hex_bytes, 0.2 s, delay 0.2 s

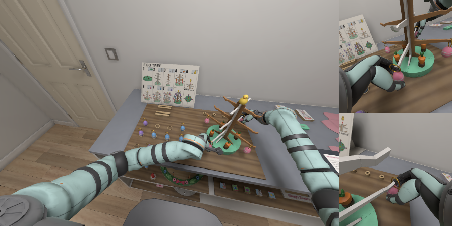R 405 494 439, -47 87 17, 42 4 91, 22, tips 13 21 104, 20 55 106, 6 56 105. L 180 495 272, 49 87 -7, -13 -1 -99, 23, tips 14 -21 104, 20 -57 105, 5 -57 105. Base. Head 10 41. Camera 584, -1 70 71, 100 1 0

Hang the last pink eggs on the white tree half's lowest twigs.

7ED7C6861800800800E978008008008008008008008008008097CF85E8067F4809E3A800800800800800800800800800800800800800800
